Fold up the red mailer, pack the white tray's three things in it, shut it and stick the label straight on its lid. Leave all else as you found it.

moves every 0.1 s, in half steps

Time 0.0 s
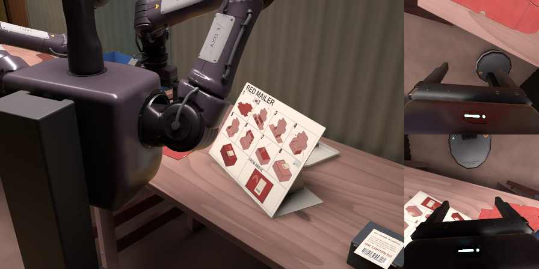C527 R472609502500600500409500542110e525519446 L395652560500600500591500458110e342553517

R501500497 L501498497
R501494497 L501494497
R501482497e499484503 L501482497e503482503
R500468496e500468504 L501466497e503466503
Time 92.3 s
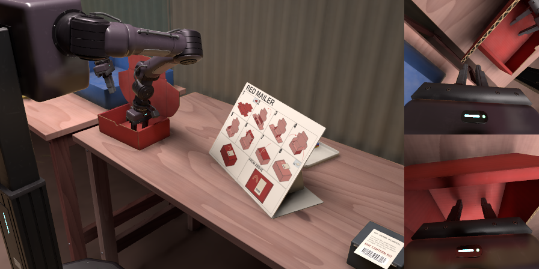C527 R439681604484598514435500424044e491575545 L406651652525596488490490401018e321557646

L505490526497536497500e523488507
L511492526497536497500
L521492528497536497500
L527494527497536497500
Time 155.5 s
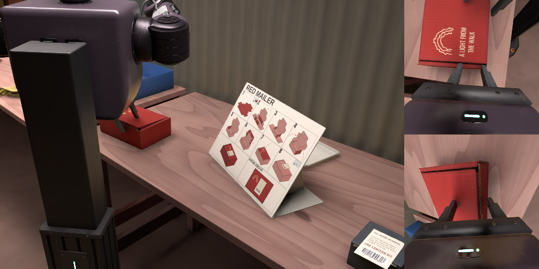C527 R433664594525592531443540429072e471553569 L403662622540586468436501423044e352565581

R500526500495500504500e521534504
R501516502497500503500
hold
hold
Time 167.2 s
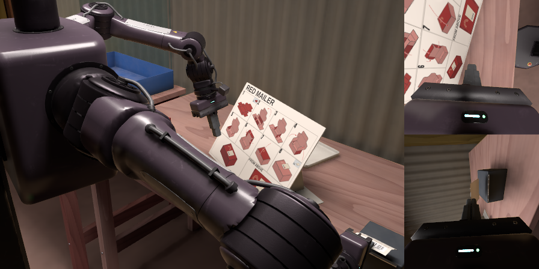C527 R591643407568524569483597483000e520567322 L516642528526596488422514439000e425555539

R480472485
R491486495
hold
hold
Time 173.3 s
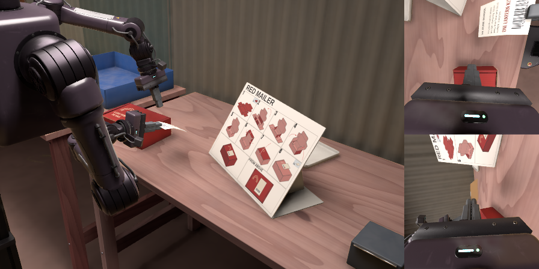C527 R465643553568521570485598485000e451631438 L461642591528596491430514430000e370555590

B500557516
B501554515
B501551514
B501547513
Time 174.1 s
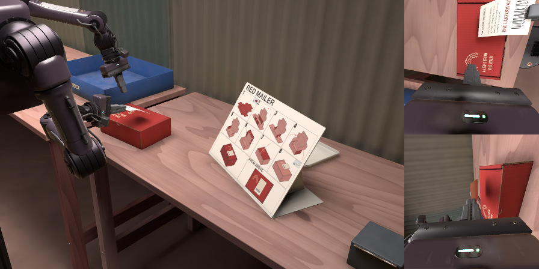C527 R429643589562521575487598484000e425631473 L422642627529596493436514425000e332555618

B500517504
B501510502
hold
hold
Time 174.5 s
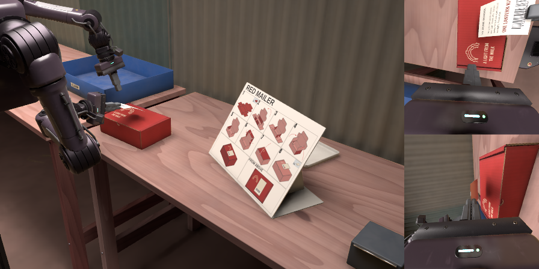C527 R425643593562521576487598484000e421631477 L418642631529596494437514424000e328555622

hold
hold
hold
hold
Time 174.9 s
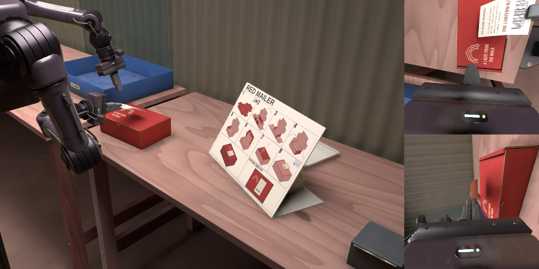C527 R426643592562521576487598484000e421631478 L418642631528596494436514424000e328555622

hold
hold
hold
R519508518e489502505 L530512483
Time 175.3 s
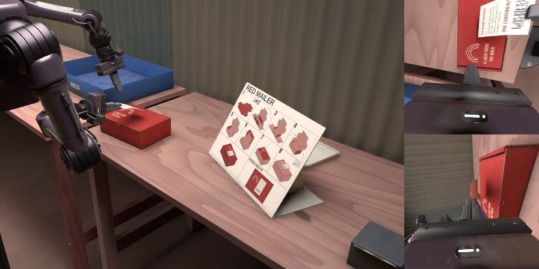C527 R425643593562521576487598484000e421631478 L418642631528596494437514424000e328555622

R533518540e488502512 L560526472
R535530539 L571534469500498500500
R528534529 L571532469
R512532512 L566530467
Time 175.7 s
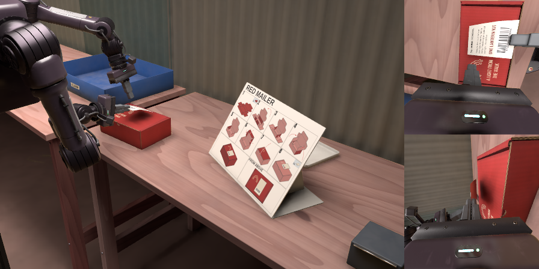C527 R432649601562521576487598484000e420631481 L432649625528596494437514423000e342559619

R499530498497498503500 L562528466
R494528492495498504500 L550526469
R494526492493500505500 L538526472
R495524493492500506500 L528524479
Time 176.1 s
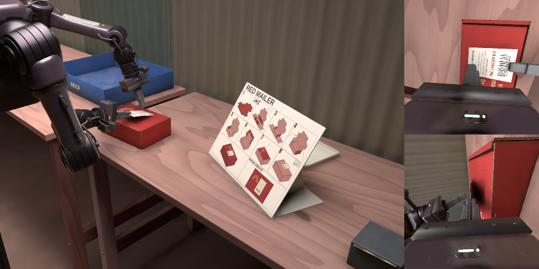C527 R432656601561525575484597481000e419631480 L444655619528596494437514423000e354564614

R495520493491500508500 L521524482
R498514495491500508500 L512520488
R498508496492500506500 L503518492
L497516497
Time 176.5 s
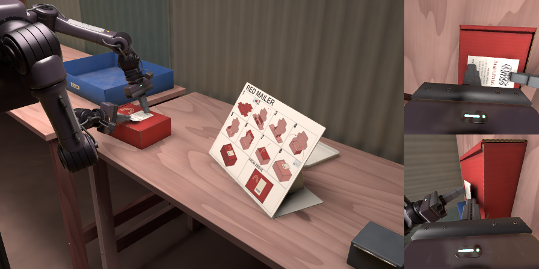C527 R431659600559534573479594474000e418631480 L447661616529596494437514423000e358567612

L497514499
L497510499
hold
L497510499501498502500
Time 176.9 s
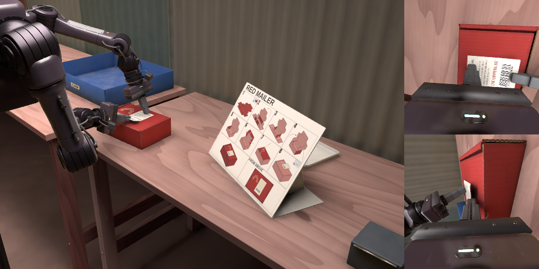C527 R431659600559534573479594474000e418631480 L447661616529595494437514423000e358568612

hold
hold
R498500496500500500510
R498500496500500500509
hold
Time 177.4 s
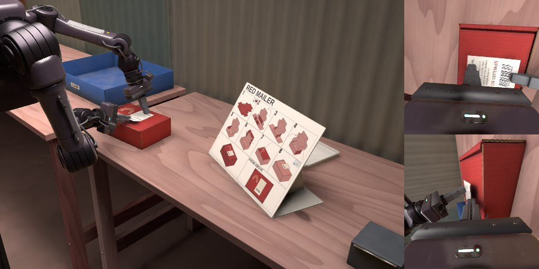C527 R431659600559534573479594474000e418631480 L447661616529596494438514423000e358568612

hold
R499498498
hold
hold
hold
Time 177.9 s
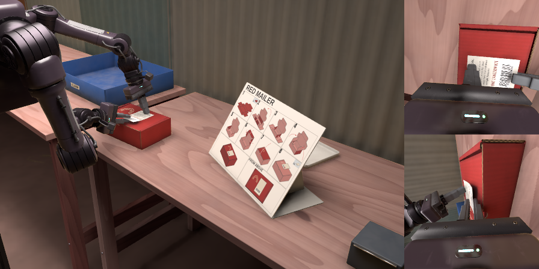C527 R431659600559534573479594474008e418631480 L447661616529596494438514423000e358568612

R498498496
R487492486
R475484472497500503500
R464468457491500508500
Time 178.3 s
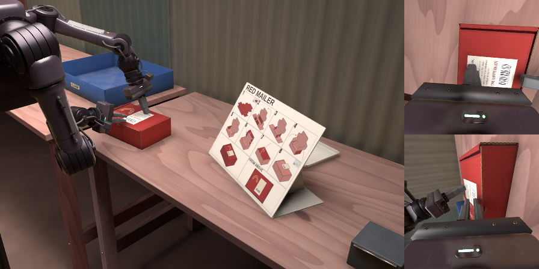C527 R427657596558536572477593472008e417632478 L447661616529596494438514423000e358568612

R460456450486500513500 L496508495
R469464459485500511500 L487492486
R481478476490500507500 L477480473e480484513
R491486489e485502500 L471486465e474486516
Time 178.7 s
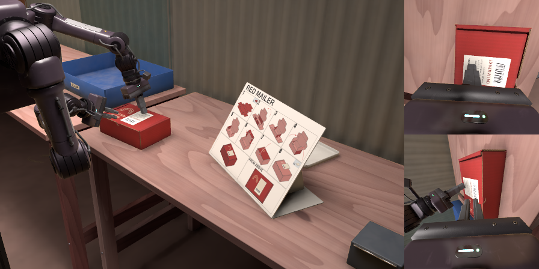C527 R422650589555547569471588463008e414633475 L445659613528596495438514423000e356566613

R495494493498502501500e489500500 L468502462
Re497498503 L476516471
R499500498500500500500 L491522489
R502500499 L498516496
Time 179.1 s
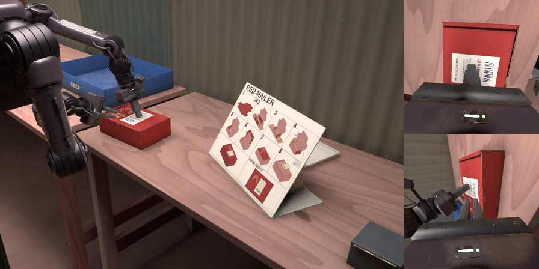C527 R421650588555547568470588463008e413632475 L440662609529596495438514423000e352567615

L498506496
L492492486
L482478473
L474484466
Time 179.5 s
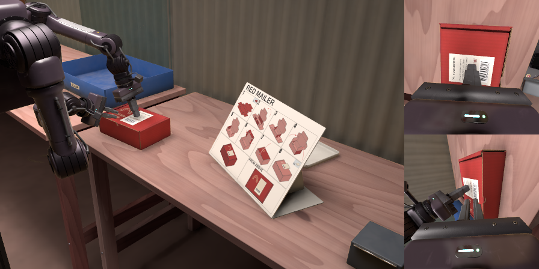C527 R422650589555547568470588463008e413632475 L439660606528596494438514423000e350566616

L469502464
L477518473
L493522488
L501514497
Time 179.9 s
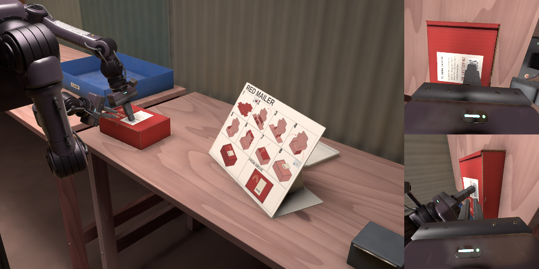C527 R421650588556547568470588463008e413632475 L434662601529596495438514423000e347567617

L501506497
L501492497
L501478497
L501470497
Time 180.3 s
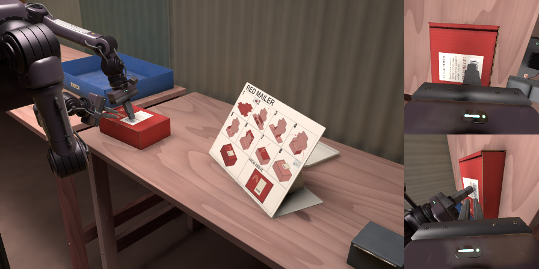C527 R422650589555547568470588463008e413632475 L435659601528596494438514423000e347566617

L499472498
L498482496
hold
hold
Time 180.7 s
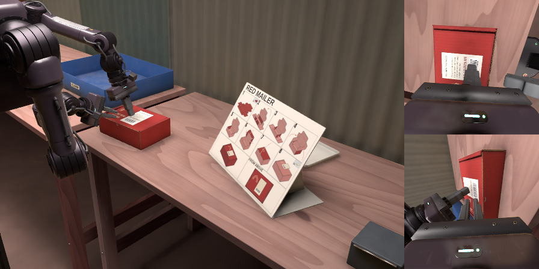C527 R421650588555547568470588463008e413632475 L434656601528596494438514423000e346565618

L500500500
R504494494500500500540 L495494502500500500540
R522476475495500504540e486502478 L470472517500500500540
R540456456491500508540e475504463 L446448532500502500540
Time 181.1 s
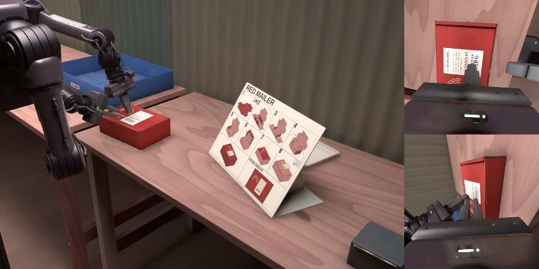C527 R425647585554551567468586461008e412633472 L430653604528596494438514423000e343563619

R545450448489500509540e468502466 L434436540499502498540e429462518
R542452451489500509540e460500478 L433438541500500500540e429462514
R533466466492502506540e464500492 L436440539500500500540
R522480480495502504538e477500502 L442444537500500500540
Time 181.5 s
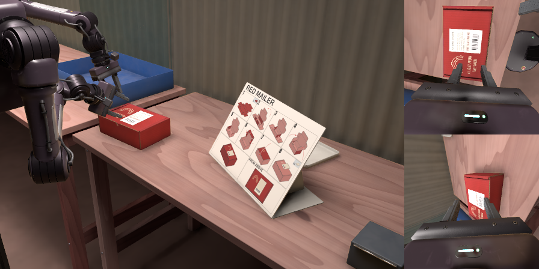C527 R433638577551558563463581455064e404633466 L416639613529595494437514423051e326556622

R510490489e488502503 L459460527500500500537
R502498495500500500500 L476478515
L491490504
hold
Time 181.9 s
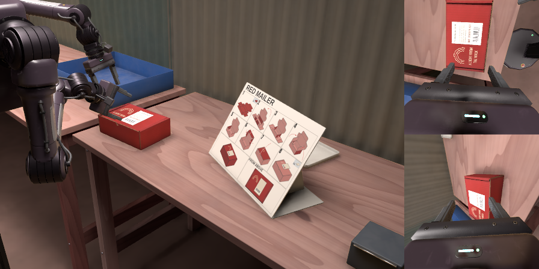C527 R434638576551559563463581454080e403633466 L411635617529595494437514423080e319553622

L500498496
hold
hold
hold
hold
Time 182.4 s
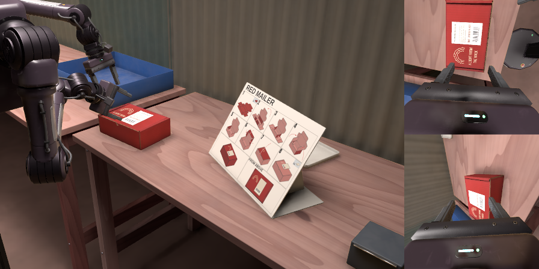C527 R434638576551559563463581455080e403633466 L411635616529596494437514423080e319553622

hold
hold
hold
hold
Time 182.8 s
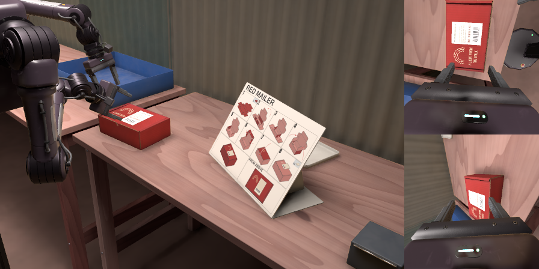C527 R434638576551559563463581455080e403633466 L411635616529596494437514423080e319553622

hold
hold
hold
hold
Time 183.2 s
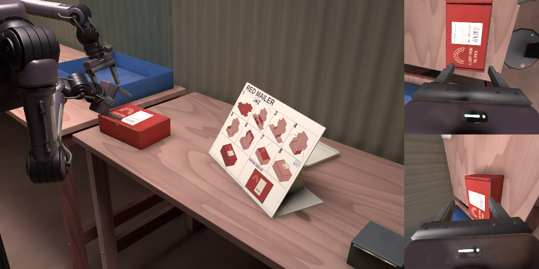C527 R434638576551559563463581455080e403633466 L411635616529596494437514423080e319553622

done
